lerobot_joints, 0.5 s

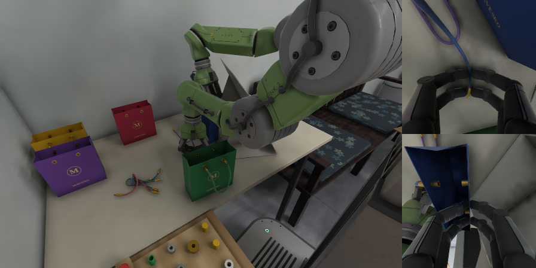R joints -22 8 54 28 137 136 -115, 463 -8 141, -31 1 -95, -4 -100 0, 0, tips 19 -5 146, 18 7 146, -18 7 146, -18 -5 146. L joints -13 -12 31 65 149 101 -149, 428 120 -3, 0 0 -100, -65 -76 0, 2, tips 19 10 130, 18 -8 130, -18 -10 130, -18 11 130. Torso joints 821. Base. Camera -17 477 509, 60 -54 -59, -67 -74 -2
{"right_j1.pos": -22.1, "right_j2.pos": 8.5, "right_j3.pos": 54.0, "right_j4.pos": 27.8, "right_j5.pos": 136.8, "right_j6.pos": 135.6, "right_j7.pos": -115.0, "right_grip.pos": 0, "right_thumb_x.pos": 18.7, "right_thumb_y.pos": -5.2, "right_thumb_z.pos": 145.9, "right_index_x.pos": 18.4, "right_index_y.pos": 7.0, "right_index_z.pos": 146.0, "right_middle_x.pos": -18.4, "right_middle_y.pos": 7.3, "right_middle_z.pos": 145.9, "right_ring_x.pos": -18.4, "right_ring_y.pos": -4.9, "right_ring_z.pos": 146.1, "left_j1.pos": -12.8, "left_j2.pos": -12.0, "left_j3.pos": 31.4, "left_j4.pos": 64.6, "left_j5.pos": 148.5, "left_j6.pos": 101.1, "left_j7.pos": -149.1, "left_grip.pos": 2, "left_thumb_x.pos": 18.7, "left_thumb_y.pos": 10.4, "left_thumb_z.pos": 130.1, "left_index_x.pos": 18.4, "left_index_y.pos": -7.7, "left_index_z.pos": 130.2, "left_middle_x.pos": -18.4, "left_middle_y.pos": -10.3, "left_middle_z.pos": 130.1, "left_ring_x.pos": -18.4, "left_ring_y.pos": 10.7, "left_ring_z.pos": 130.0, "t1.pos": 821.3, "forward.pos": 0.0, "left.pos": 0.0, "turn_left.pos": 0.0}

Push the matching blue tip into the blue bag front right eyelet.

{"right_j1.pos": -22.1, "right_j2.pos": 8.7, "right_j3.pos": 53.8, "right_j4.pos": 27.7, "right_j5.pos": 136.9, "right_j6.pos": 135.4, "right_j7.pos": -114.9, "right_grip.pos": 0, "right_thumb_x.pos": 18.7, "right_thumb_y.pos": 9.8, "right_thumb_z.pos": 138.5, "right_index_x.pos": 18.4, "right_index_y.pos": -14.4, "right_index_z.pos": 134.6, "right_middle_x.pos": -18.4, "right_middle_y.pos": -14.2, "right_middle_z.pos": 134.5, "right_ring_x.pos": -18.4, "right_ring_y.pos": 15.8, "right_ring_z.pos": 134.3, "left_j1.pos": -12.8, "left_j2.pos": -11.8, "left_j3.pos": 31.1, "left_j4.pos": 64.3, "left_j5.pos": 148.6, "left_j6.pos": 100.8, "left_j7.pos": -149.0, "left_grip.pos": 0, "left_thumb_x.pos": 18.7, "left_thumb_y.pos": 1.8, "left_thumb_z.pos": 126.0, "left_index_x.pos": 18.4, "left_index_y.pos": 5.0, "left_index_z.pos": 123.1, "left_middle_x.pos": -18.4, "left_middle_y.pos": 0.2, "left_middle_z.pos": 124.2, "left_ring_x.pos": -18.4, "left_ring_y.pos": 0.1, "left_ring_z.pos": 124.1, "t1.pos": 821.0, "forward.pos": -0.2, "left.pos": 0.0, "turn_left.pos": 0.0}
